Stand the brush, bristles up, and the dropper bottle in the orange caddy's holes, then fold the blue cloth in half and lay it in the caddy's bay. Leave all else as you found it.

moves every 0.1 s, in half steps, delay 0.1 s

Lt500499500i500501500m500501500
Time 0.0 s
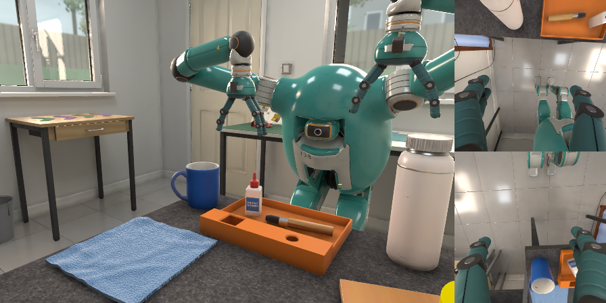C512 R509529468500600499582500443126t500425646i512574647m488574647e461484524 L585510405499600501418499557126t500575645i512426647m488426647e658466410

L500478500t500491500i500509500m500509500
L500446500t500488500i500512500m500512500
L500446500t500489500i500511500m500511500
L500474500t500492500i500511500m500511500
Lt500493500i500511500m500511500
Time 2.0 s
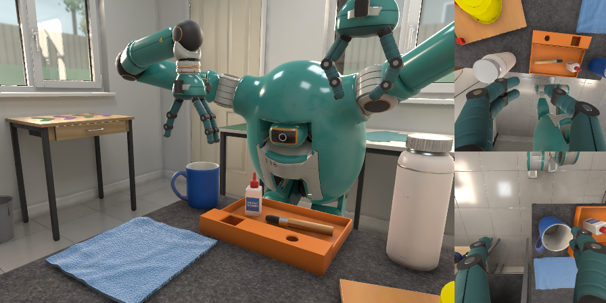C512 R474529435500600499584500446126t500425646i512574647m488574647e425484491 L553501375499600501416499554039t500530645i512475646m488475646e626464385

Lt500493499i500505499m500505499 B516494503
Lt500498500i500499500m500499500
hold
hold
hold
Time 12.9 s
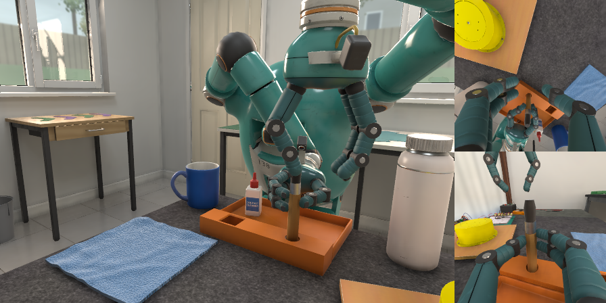C512 R528545365468504405405499532012t500487645i512516646m488516646e505482430 L527522334500600500400500501038t500528645i512473646m488473646e591471372

R500510500
R500510500
R500510500
R500512500
R500512500
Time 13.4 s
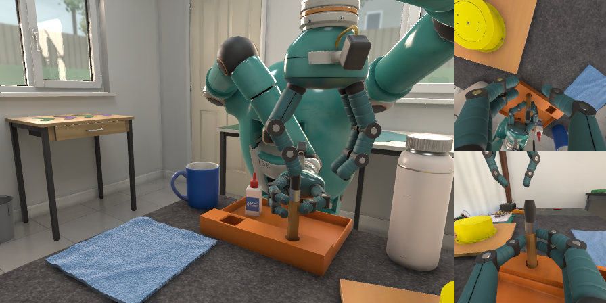C512 R528548365468504405405499532012t500487645i512516646m488516646e505484430 L527522334500600500400500501038t500528645i512473646m488473646e591471372

R500510500
R500508502
hold
R500500500
hold
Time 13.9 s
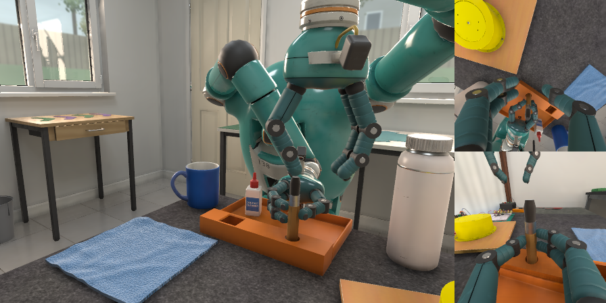C512 R528550365468504405405499532012t500486645i512516646m488516646e506486429 L527522334500600500400500501038t500528645i512473646m488473646e591471372

hold
Rt500511496i500493498m500492498
R502498502t500499500i500499500m500499500
R501498506t500499500i500501500m500501500
R503496508t500498500i500503500m500503500
R506490517502504496500t500497500i500504500m500504500
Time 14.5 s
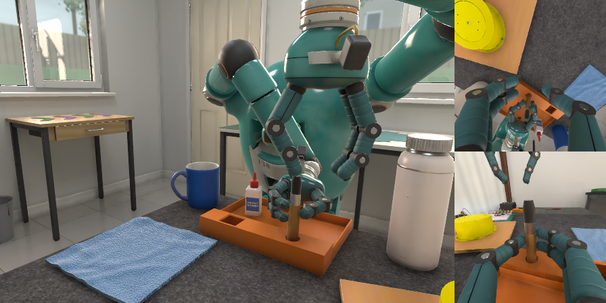C512 R528549366468504405405499532016t500484646i512517646m488517647e506486430 L527522334500600500400500501038t500528645i512473646m488473646e591471372

R509482527505508490500t500490500i500509500m500508500
R510476537508512485500t500482500i500516501m500515500
R510472541510518479500t500477500i500522501m500521500
R506474535513520475500i500515501m500516500
R499478524515522475500i500509500
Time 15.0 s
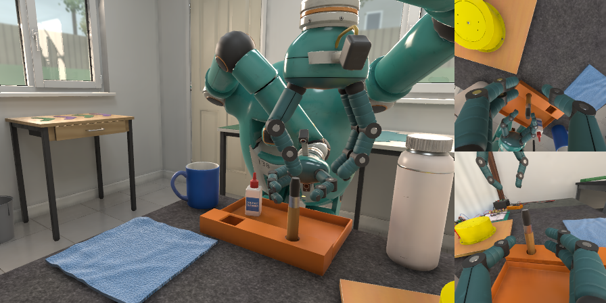C512 R530544375460515410410510542054t500464646i512536647m488535647e504481430 L527522334500600500400500501038t500528645i512473646m488473646e591471372

R494482515515522475500
R493482513513522475500
R493482513513522475500
R493484511513522473500
R493484511515522473500
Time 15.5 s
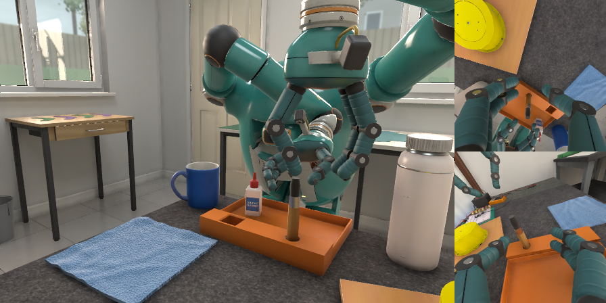C512 R529539380449537422424523561066t500458646i512541647m488540647e497478431 L527522334500600500400500501038t500528645i512473646m488473646e591471372

R491482511515520475500
R491482513513520475500
R491484513513522475500e475488505
R491486513515522475500e481480508
R491486513515522475500e479476510
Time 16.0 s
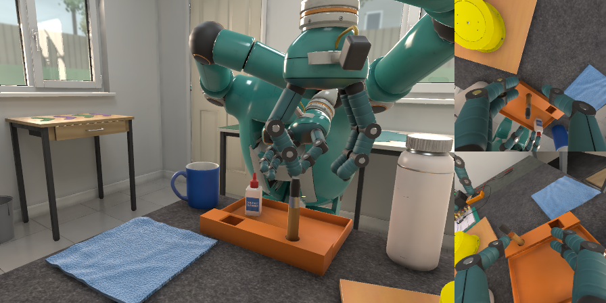C512 R526536383447559439445530578066t500458646i512541647m488541647e489476431 L527522334500600500400500502038t500528645i512473646m488473646e591472372

R491486513513522473500e475486507
R488488515513522473500e467494507
R488492515515520475500
R488492517515520475500
R486494517513522473500
